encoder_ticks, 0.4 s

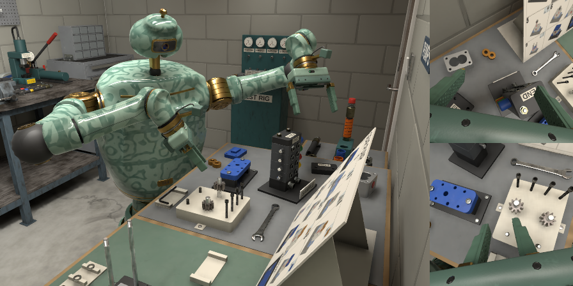R joints 105 32 -76 124 107 -84 -130, 451 7 120, 22 52 -82, 92 -39 0, 35. L joints 141 74 -94 114 -115 100 -2, 520 341 245, 56 -14 -82, -23 -97 1, 110. Torso joints 205. Base. Camera 1229 -371 506, -82 44 -35, 48 88 0
3238,2416,1188,3459,3270,1096,574,35,3655,2890,982,3349,742,3187,2028,110,205,0,0,2048

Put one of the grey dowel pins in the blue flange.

3223,2413,1180,3469,3245,1102,583,35,3655,2890,982,3350,742,3187,2028,110,205,0,0,2048
